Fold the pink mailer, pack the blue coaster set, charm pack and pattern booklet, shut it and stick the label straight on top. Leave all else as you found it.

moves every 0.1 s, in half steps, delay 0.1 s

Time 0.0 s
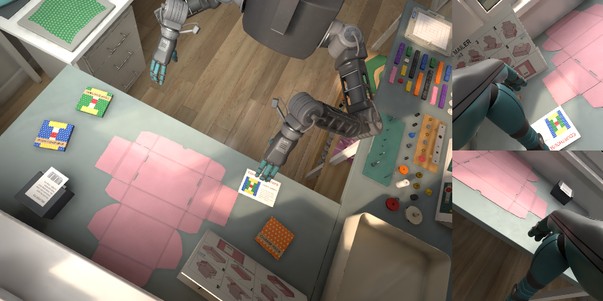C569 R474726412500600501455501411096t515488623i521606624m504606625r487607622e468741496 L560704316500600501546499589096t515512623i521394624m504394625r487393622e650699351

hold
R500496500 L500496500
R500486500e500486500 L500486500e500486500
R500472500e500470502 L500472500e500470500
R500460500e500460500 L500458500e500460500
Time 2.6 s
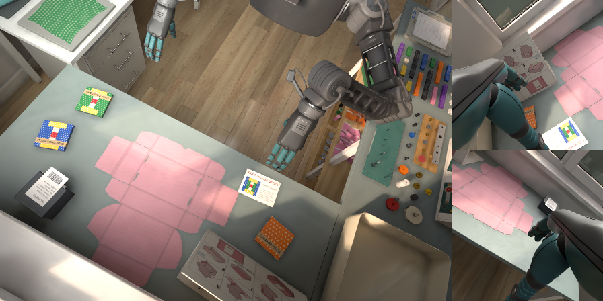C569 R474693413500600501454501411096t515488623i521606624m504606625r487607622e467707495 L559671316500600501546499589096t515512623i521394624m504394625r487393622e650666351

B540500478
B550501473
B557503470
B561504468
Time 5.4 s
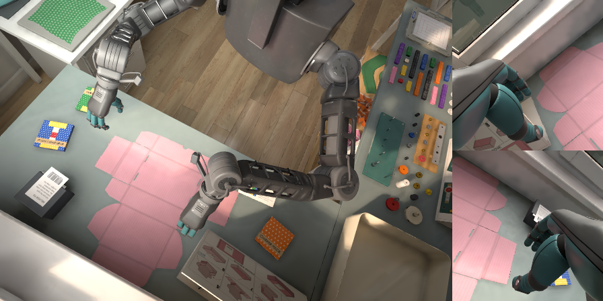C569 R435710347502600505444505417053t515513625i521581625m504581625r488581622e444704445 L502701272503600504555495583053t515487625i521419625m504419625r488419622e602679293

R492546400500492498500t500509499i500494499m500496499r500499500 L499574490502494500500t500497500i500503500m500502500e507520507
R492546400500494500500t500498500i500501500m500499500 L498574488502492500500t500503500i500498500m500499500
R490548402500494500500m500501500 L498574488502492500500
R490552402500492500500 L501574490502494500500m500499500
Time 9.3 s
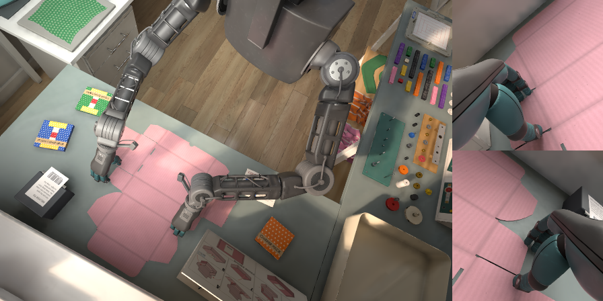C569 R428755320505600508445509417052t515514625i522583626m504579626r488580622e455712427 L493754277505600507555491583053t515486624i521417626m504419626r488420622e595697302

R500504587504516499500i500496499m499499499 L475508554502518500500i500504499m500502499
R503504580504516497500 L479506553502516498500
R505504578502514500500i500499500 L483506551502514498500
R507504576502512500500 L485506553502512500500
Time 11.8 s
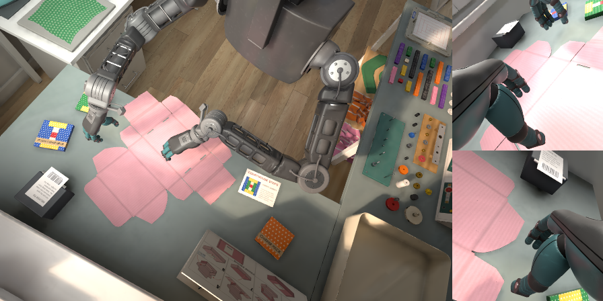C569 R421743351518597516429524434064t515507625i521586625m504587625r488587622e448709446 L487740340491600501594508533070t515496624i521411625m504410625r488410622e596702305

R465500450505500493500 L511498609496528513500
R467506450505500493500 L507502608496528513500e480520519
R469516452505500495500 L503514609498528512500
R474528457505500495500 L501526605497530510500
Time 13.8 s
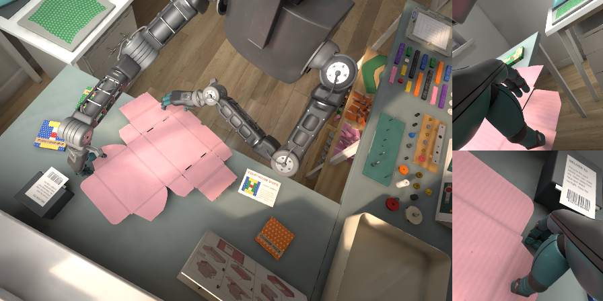C569 R414751324528593525432538437064t515507625i521586625m504587625r488587622e452699411 L481755391473596504595527488072t515497624i521411625m504410625r488410622e583716322

R526498525 L499506496
R521498523 L499502482t500498501
R517498518 L501500465
R512498510 L504494445t498498500
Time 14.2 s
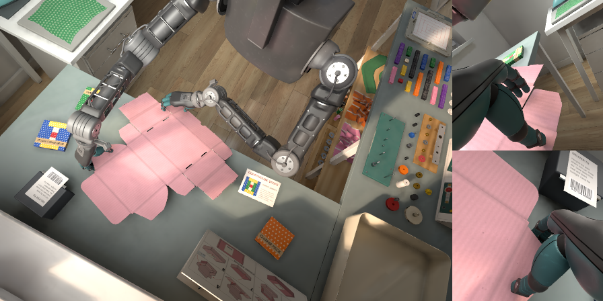C569 R419751329528593525432537437064t515507625i521586625m504587625r488587622e452704418 L481756390473596504595527488071t517496625i521411625m504410625r488410622e584716321

R511498507502500500500 L508490430t496498499
R509498505 L513490419t494499499e533462451
R507498503i500496501e495496505 L512494413t491501499
R504496499 L513502407t489502500
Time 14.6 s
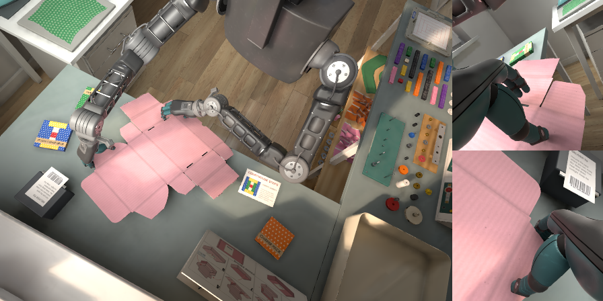C569 R420750331528593526432538437066t515507624i521589625m504587625r488587622e452705420 L482753378473596505595527489067t522493624i521411625m504410625r488410622e589710313

R504496499i500494501 L513508403t487505500
R508496499 L517510409t489506500
Ri500495500 L518510417t490508499
R502496500 L517512433t490507499
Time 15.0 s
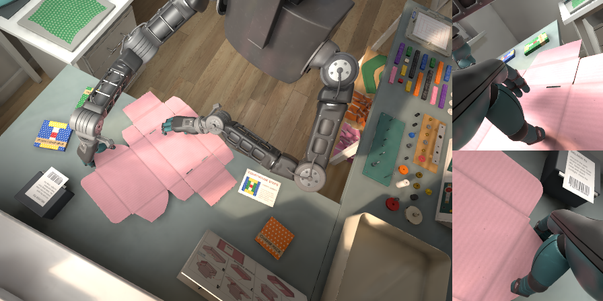C569 R421749331528592526432538437065t515507625i521587626m504587625r488587622e451704421 L485752360473596505596527489066t517492625i521411625m504410625r488410622e597702305

L515514449t491507499
L512520468t492508499
R502494500498500498500i501498500 L508524483t492509499
R503472506491498495500 L507526489t491510498
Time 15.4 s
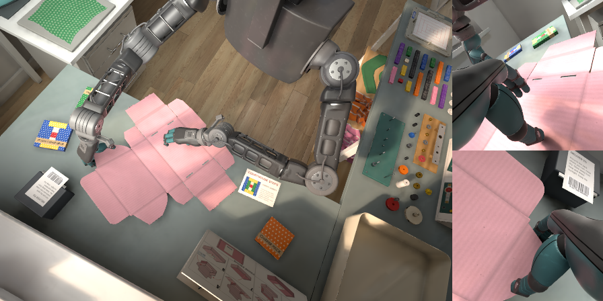C569 R421748331528592526432538437064t515507625i521585626m504587625r488587622e451704420 L487752350473596505595528489066t516491625i521411625m504410625r488410622e602697301

R506450511487498492500i501499500 Lt491511498
R513434520484498490500 Lt490513498
R522426529482496490500 L505524491
R529426536482496490500i499500500 Lt489514498
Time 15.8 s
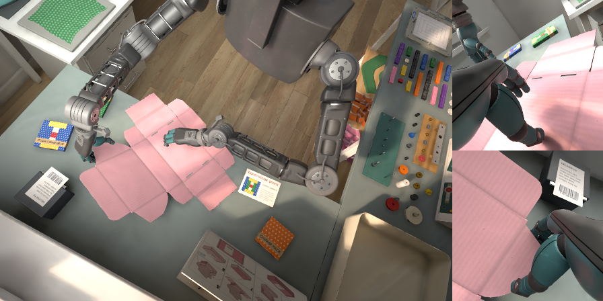C569 R422739333533593518435536433064t515507625i522585625m504587625r488587622e449704426 L487752350473596505596527489066t516491624i521411625m504410625r488410622e602697301

R532436540484498490500 Lt489514498
R522462525491498493500 Lt489515498
R509488509
hold
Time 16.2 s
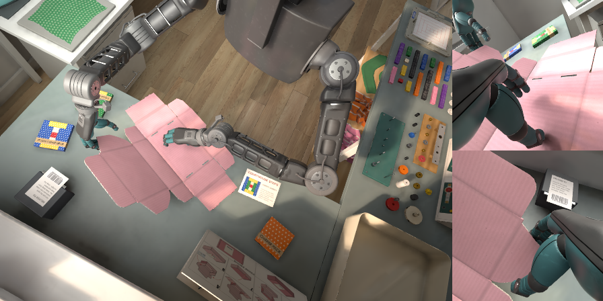C569 R428726340537592509438532428065t515507625i521587625m504587625r488587622e448707435 L486752350473596505596527489067t516493624i521411625m504410625r488410622e602697301

hold
R523474521493498495500
R543450544485498492500 Lt489514497
R553446557482498490500
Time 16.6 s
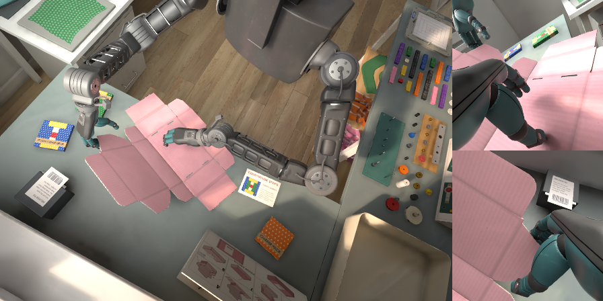C569 R429723342539592507439532427065t515507625i521587625m504587625r488587622e448707436 L486752350473596505596527489067t517493624i521411625m504410625r488410622e602697301

R555454561482496488500 Lt488513497
R560464564484496488500i500497500
R562474566484496490500 Lt489512498
R562486566484496490500 Lt489511498
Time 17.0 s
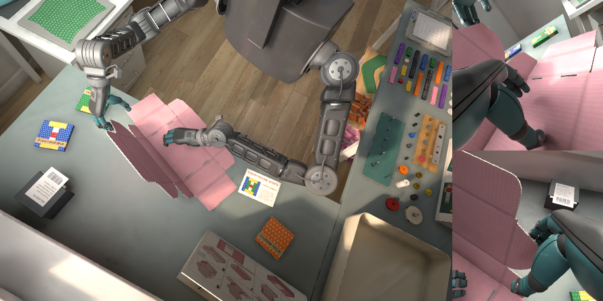C569 R441713354546589496443526422065t515507625i521587625m504587625r488587622e450712450 L486752350473596505596527489068t516493623i521411625m504410625r488410622e602697301

R555494557484496490500 Lt489510498
R512502510493498493500i500497500
R464508461502500500500 Lt489511498
R440514434507500503500i500497500 L504522487496502503500t490513498
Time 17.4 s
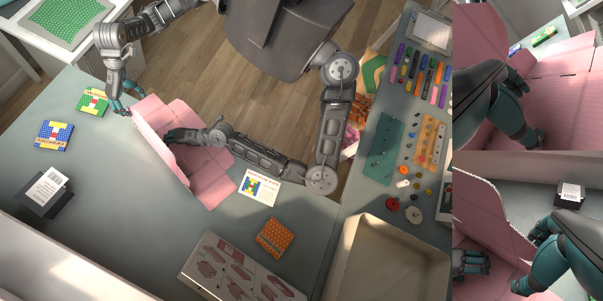C569 R450711364551585488446521419064t515507625i521586625m504586625r488587622e456716462 L487752350474596505596527489066t514492623i521411625m504410625r488410622e602697301

R438524434507500503500 Lt490513498
R442536435507500503500
R445546437507500505500i500499500 Lt489513498
R447558441505500505500i500500499
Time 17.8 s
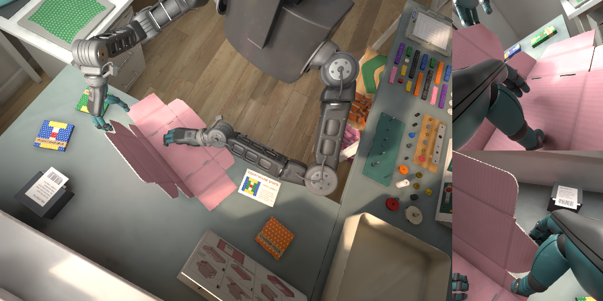C569 R437716351549587493445524420063t515507625i521584625m504586625r488587622e451712449 L487752350473596505596527488067t515493622i521411625m504410625r488410622e602697301

R450568446505500505500i500501500
R457580452507502505500 Lt489512498
R466580458507502507500 L508518489
R482552474i500501500 L508498489
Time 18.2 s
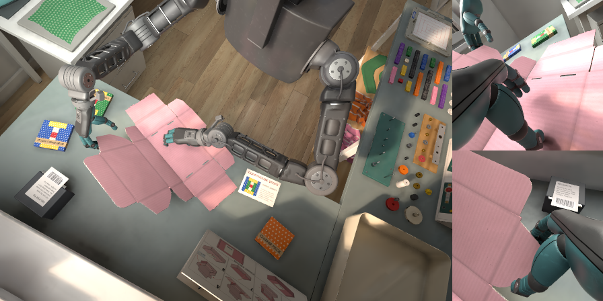C569 R426730340546589497445526421064t515507625i521585625m504586625r488587622e450710439 L487752350473596505596527488068t516493622i521411625m504410625r488410622e602697301

R495520491 L514478484498498500500t490516498i500494500m500494500r500494500
L533468465502490498500t497514499i500491500m500491500r500491500e536470483
L556474442505482491500t507502503
L570486427506478487500t509496504
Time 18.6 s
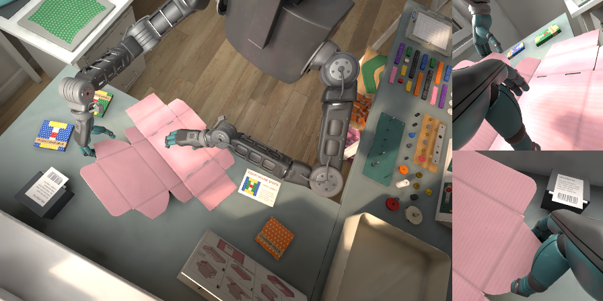C569 R423737337544590498444526422064t515507625i521586625m504586625r488587622e451710436 L490748346475597503596526492089t505509620i521405625m504405626r488405622e606694299

L572492427506476487500
L571498429506476485500
L569502428506476485500
L568508426506476485500t501499500e559460502
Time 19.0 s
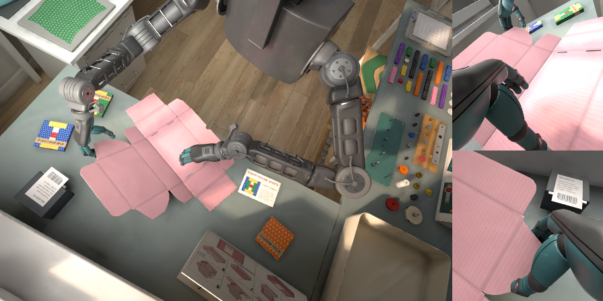C569 R423737337544590498444526422064t515507625i521586625m504586625r488587622e451711437 L506746330484599504598516510089t514505624i521402625m504402625r488402622e622686297

L568516426506476485500
L566520426506478485500
L561524433506478487500
L539514458503486492500
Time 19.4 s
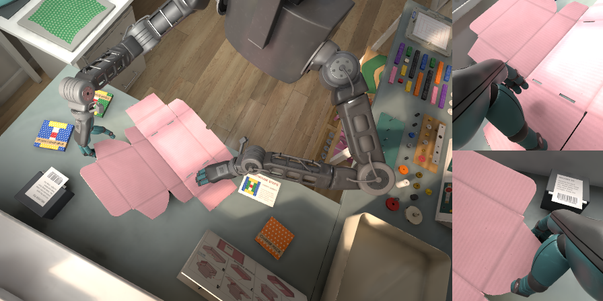C569 R423737336544590498444526422064t515507625i521586625m504586625r488587622e451710437 L521749314494600507596504528088t515504624i521402625m504401625r488402622e634678298

L514506486
hold
hold
R500500500
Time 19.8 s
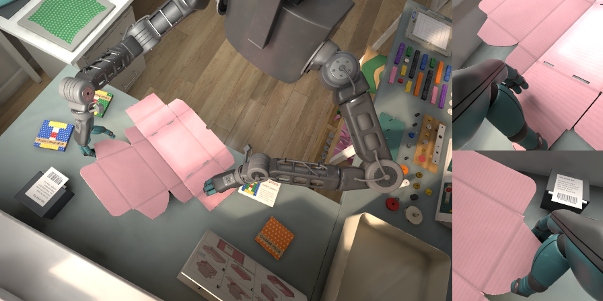C569 R423737337544590498444526422064t515507625i521586625m504586625r488587622e451710437 L526751308497600508594500534088t515504624i521402625m504401625r488402622e638677299

R498500498 L498500498 B499500501
R493500497 L493500497 B497499501
R493500497 L491500493 B495499502
R492500497500502500500 L487500492500502500500 B494499503
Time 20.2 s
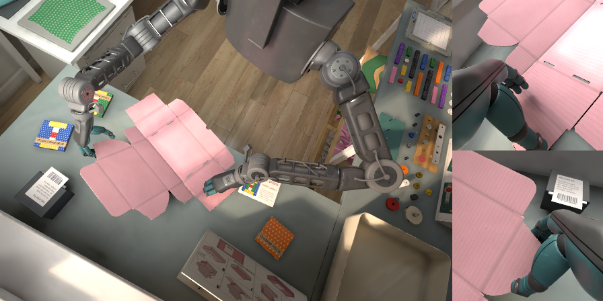C569 R423737336544590498444526421064t515507625i521586625m504586625r488587622e451710436 L526751308497600508594500534088t515504624i521402625m504401625r488402622e638677300

R489500493 L488500488 B492498505
R485500492500502500500 L484500486500502500500 B491498505
R483500494500502500500 L480500485500502500500 B489498506
R481502493500502500500 L477500483500504500500 B488498506
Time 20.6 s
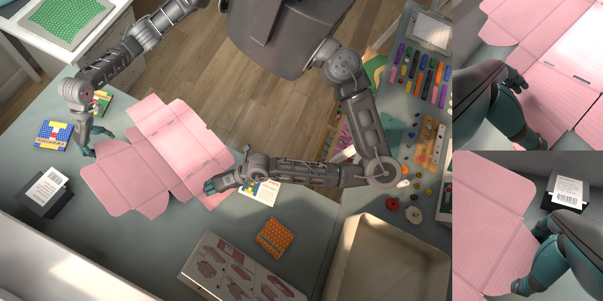C569 R423736336544590498444526421064t515507625i521586625m504586625r488587622e452709436 L526751308497600508594500534088t515504624i521402625m504401625r488402622e638677303

R479500491500504500500 L477500479 B487497507
R478500489 L475500479500502500500 B486497508
R474498490498504500500 L471500480500504500500e474498490 B485498508
R476500489 L472500476e472494488 B485497508
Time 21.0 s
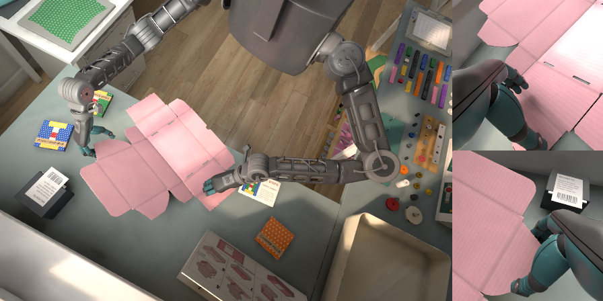C569 R423737336544590499444527422064t515507625i521586625m504586625r488587622e453707436 L526751308497600508594500534088t515504624i521402625m504401625r488402622e638678308

R476502489500504500500 L472500476500502500500 B484497508
R472498490 L469500478500504500500 B484498509
R476500489500504500500 L472500476500504500500 B484497509
R474500488 L470500476 B484497509
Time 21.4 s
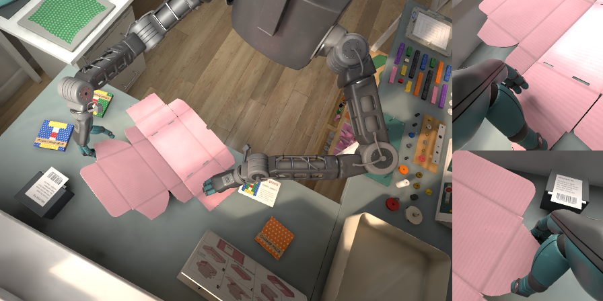C569 R423737336545590498444526421064t515507625i521586625m504586625r488587622e455704435 L526751308498600508594499534088t515504624i521402625m504401625r488402622e638678313

R472500490500504502500 L469500478500502502500 B485498508
R477500491 L475500479500504500500 B486498507
R479500491500502500500 L475500479 B487498507
R477498491500504500500 L475500481500502500500 B487499507
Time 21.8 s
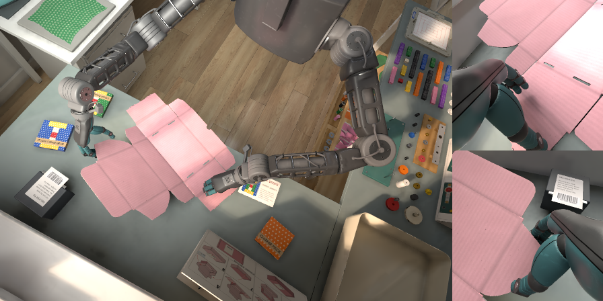C569 R423737336544590498444526421064t515507625i521586625m504586625r488587622e457701435 L526751308497600509594500534088t515504624i521402625m504401625r488402622e638678319

R481500493 L477500483 B488499506
R485502494 L482498484500502500500 B490498505
R485500496500502500500 L482500490 B492499505
R485498496 L484500490498502500500 B493500504
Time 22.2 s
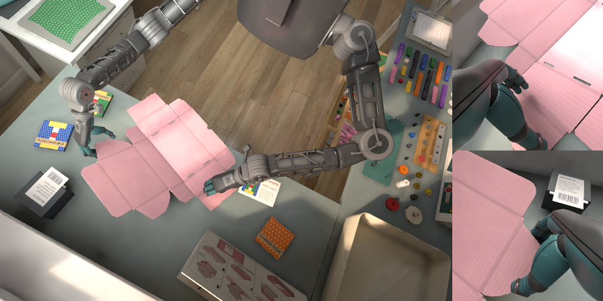C569 R423737337544590499444527421064t515507625i521586625m504586625r488587622e459698434 L526751308498600509594499534088t515504624i521402625m504401625r488402622e637679324

R493500495 L495500491 B495499503
L495500495 B497499502
R496500499
hold
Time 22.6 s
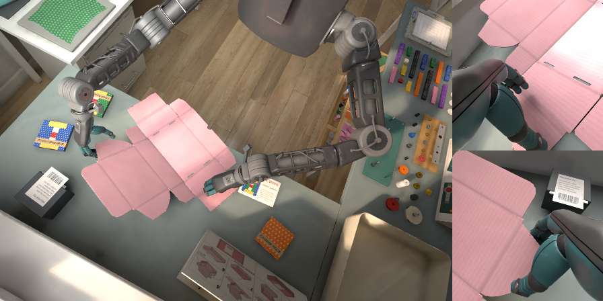C569 R423737337545590499444527421064t515507625i521586625m504586625r488587622e460697434 L526751308497600508594500534088t515504624i521402625m504401625r488402622e637679327

R502500498
hold
hold
hold
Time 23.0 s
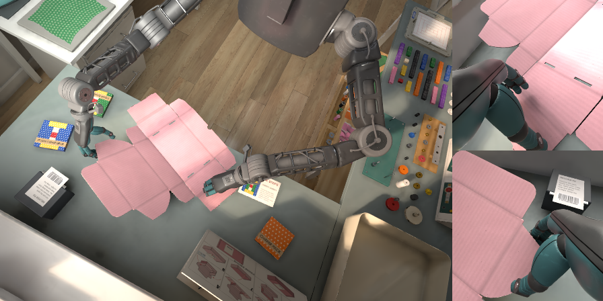C569 R423737336544590499444526421064t515507625i521586625m504586625r488587622e460697433 L526751308497600508594500534088t515504624i521402625m504401625r488402622e637679327

L509514477500504500500
L514530458500508500500
L511540466500510500500
L502538488500510500500
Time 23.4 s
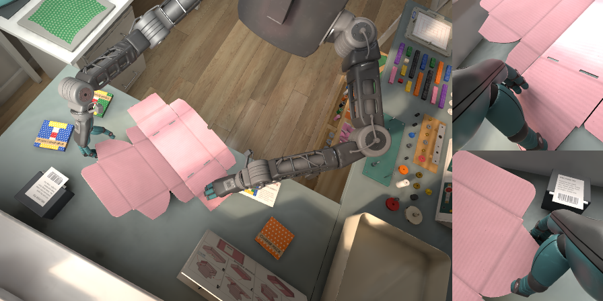C569 R423737336544590499444526421064t515507625i521586625m504586625r488587622e460697433 L528754303498600508595500531088t515504624i521402625m504401625r488402622e636680327

L506538501502506498500
hold
Lt497495501m498492502
Lt496495501m497491502
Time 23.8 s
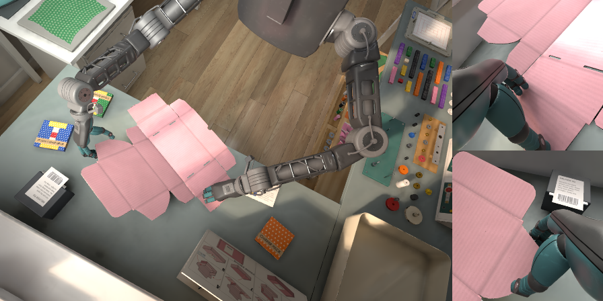C569 R423737336544590499444526421064t515507625i521586625m504586625r488587622e461697433 L526755301496600507596502527089t518508623i521402625m505407624r488402622e635681327

Lt496494502m497490502
Lt495494502m497489502
R505498505 Lt495493501m497488502
R521486519498500498500 Lt495493501m497487502
R537474533495502497500 Lm497486502
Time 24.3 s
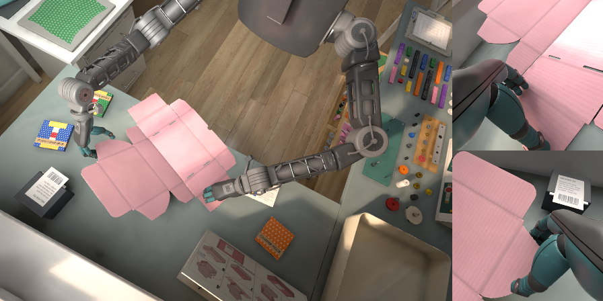C569 R423736336544590498444526421064t515507625i521586625m504586625r488587622e461697434 L526755301496600507596502527088t517507624i521402625m505407624r488402622e635681327

R542458539495502495500 L513538504t494492501m496485501
R541444533495500493500 Lm496484501
R543440530493500493500 Lt494492501m496483501
R551442533493500495500i500499501
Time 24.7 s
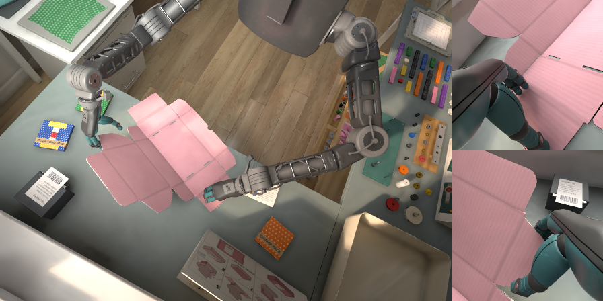C569 R432727342547588494444525421065t515507625i521587625m504586625r488587622e460703443 L527755301496600507596502527088t517506624i521402625m504405625r488402622e635681327

R562446538495502495500 Lt493492500m497483500
R570452539495502493500 Lt493492500
R575462542495500493500 Lm497484499
R577472546495500495500 Lt492491501
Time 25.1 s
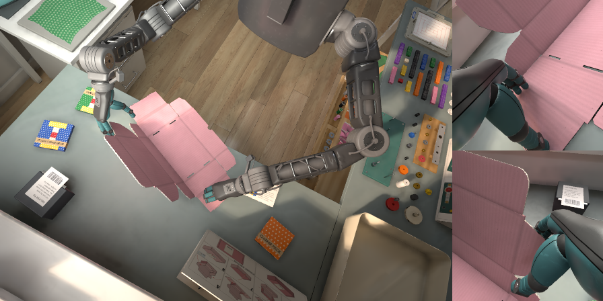C569 R445716350550586489444523421065t515507625i521587626m504586625r488587622e461708452 L527755301495600507596503527090t517506624i521402625m503400625r488402622e636681327

R580482549495500495500i501498500 Lt492490501
R580492551495500493500 Lt491489501m499494500
R580504553495500493500i501498499 Lm500496501
R576514554495500495500 Lm500498501
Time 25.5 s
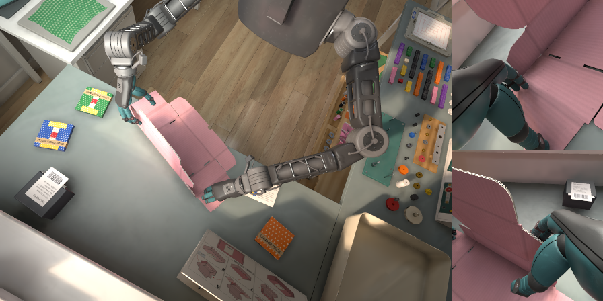C569 R462711359553583485444521420065t515507625i521587626m504587625r488587622e465714462 L527755301496600507596502527094t517507624i521402625m502394625r488402622e635681327

R568524553499498494500 Lt492489501m500500501
R562532552503494493500m501499500 Lm500501501
R553538547503492493500 Lt492488502m501503502
R546544542503494493500i499500500 Lm501504502
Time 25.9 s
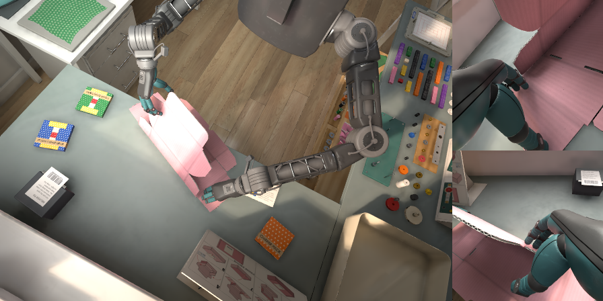C569 R477715371557581484446522419064t515507625i522586625m504587625r488587622e471720475 L526755301496600507596502528094t515507624i521402625m503394625r488402622e635681327

R542546537505494493500i499501500 Lm501506502
R535546533505494495500 Lt497490501i500503501m501502501
R528542528505494495500 Lt499485502i499507501m501505501
R519534522503496495500 Lt499477502i499511502m501507501
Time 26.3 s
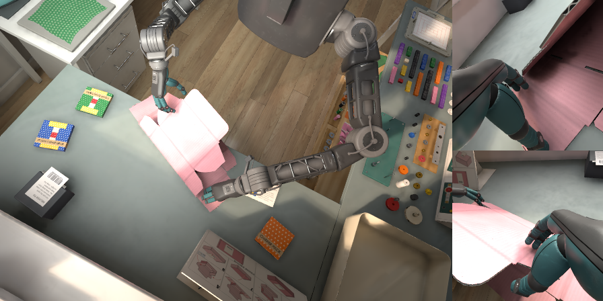C569 R486724378561579488450526417064t515507625i521586625m504586625r488587622e477723485 L526755301496600507596502528093t516507624i521402625m504395625r488402622e635681327

R500500502500498498500 Lt499475502i500509501
R480466485496502503500r499498500 Lt498477502i500505501
R459448469495504505500 Lt498479502i500504501
R446448461495504505500 Lt498481502
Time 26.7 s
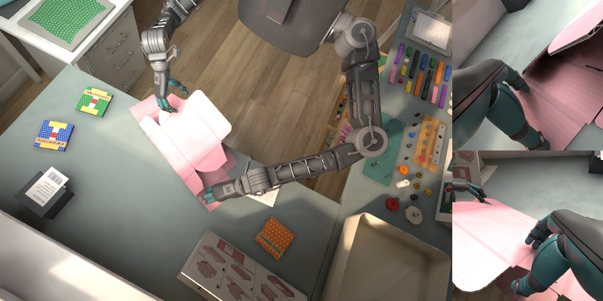C569 R486724379561578489451526417064t515507625i521586625m504586625r488587622e477723485 L527755301497600507596501527089t518506624i521409627m505394624r488402622e635681327

R434456459493504505500 Li500503500
R427464458493504505500m499500500 Lt498479502i500504500
R421476457493504505500
R417486453493504505500
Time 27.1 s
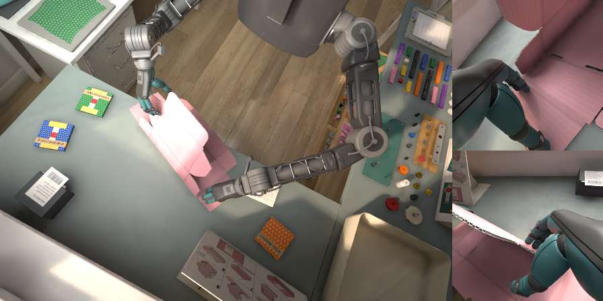C569 R472715369558580483448520417064t515507625i521586625m504586625r487587622e470719474 L527755301496600508596501527089t518506625i521409627m505395624r488402622e635681327

R413500456493504505500 Lt498480502i500503500
R413512458493504505500 Lt498481502
R416526461491504507500 Lt498482502i500502500m499506502
R423532469493504507500 Lt498483502
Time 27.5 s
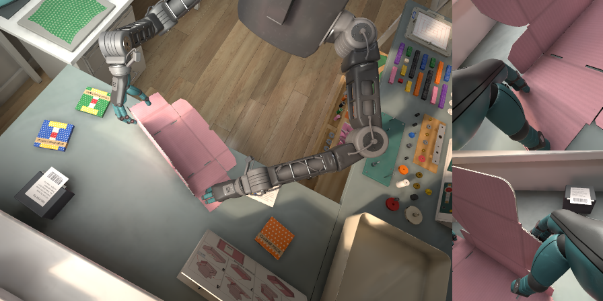C569 R453714358554581478446514417064t515507625i521587625m504586625r487587622e465715465 L527755301497600507596501527089t518506624i521409626m505395624r488402622e635681327

R453524484497504505500 Lt498484502
R484510498498502502500 Li500501500
R501504504 Lt498485501i500499500m500505501
hold
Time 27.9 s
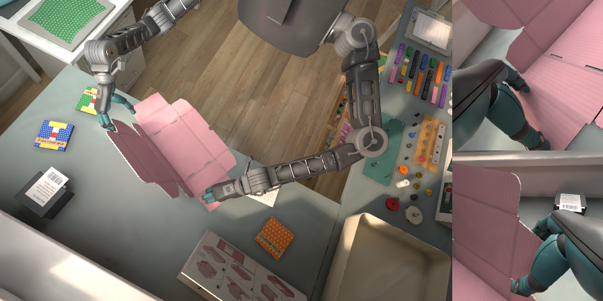C569 R442718353551582474444509418064t515507625i521587625m504586625r487587622e464714462 L527755301496600507596501527089t518506624i521410626m504395624r488402622e635681327

Lt498486501
Lt498488502i500498500
Lt498491502i500497500
R501504506 Lt498493501i500496499m500505501
hold
R503502506 Lt498490502i500497500
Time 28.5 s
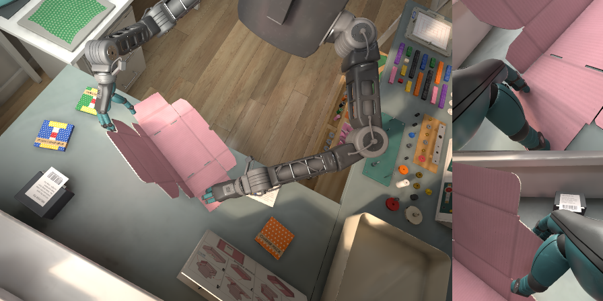C569 R442718353551582474444509418064t515507625i521587625m504586625r487587622e464714463 L527755301496600508596501527089t518506624i521409627m504395624r488402622e635681327

Lt498490502
Lt498492502i500499500
R489502522502502500500t500492500i500508501m500508500r501508500 Lt498491501i500499500
R465500555504506499500 Lt498486502i500502500m500505502
